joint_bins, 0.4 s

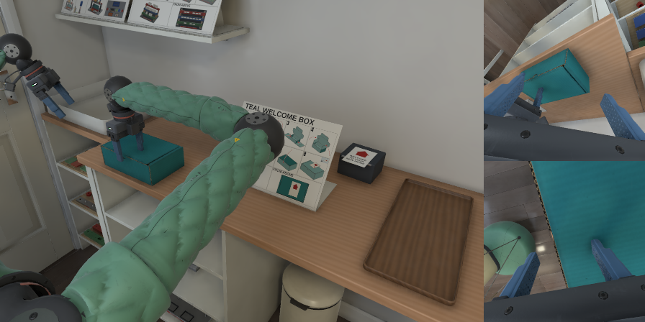R joints 100 6 -91 93 -81 90 1, 676 242 92, 0 0 -100, 100 -7 0, 75. L joints 110 83 -86 119 110 -82 -11, 622 445 226, 29 -36 -89, 76 64 -1, 110. Torso joints 519. Base. Camera -24 -576 661, 75 43 -51, 50 -87 1

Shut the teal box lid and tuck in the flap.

127 128 127 128 127 127 128 174 128 128 128 128 128 128 128 255 128 128 128 128
